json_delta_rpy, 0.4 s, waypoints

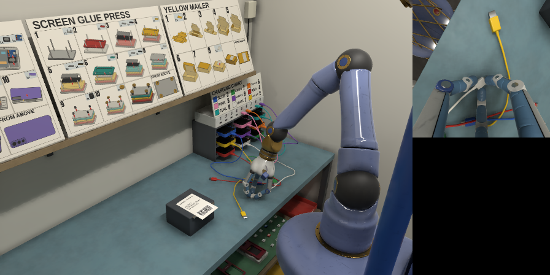R 413 -66 17, 13 28 -95, 99 4 15, 16, tips 0 -16 146, 14 8 145, -14 9 146. Base. Camera -130 816 759, 59 -67 -45, -75 -66 0

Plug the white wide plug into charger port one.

{"arm": {"position": {"x": -1.0, "y": -2.0, "z": -0.9}, "rotation": {"roll": 21.4, "pitch": -10.1, "yaw": -1.7}, "thumb": {"thumb_x": 0.0, "thumb_y": 0.3, "thumb_z": 0.6}, "index": {"index_x": 0.6, "index_y": 0.7, "index_z": 0.0}, "middle": {"middle_x": 0.2, "middle_y": -2.1, "middle_z": -1.0}}, "base": {"forward": 0.1, "left": 0.0, "turn_left": 0.0}}
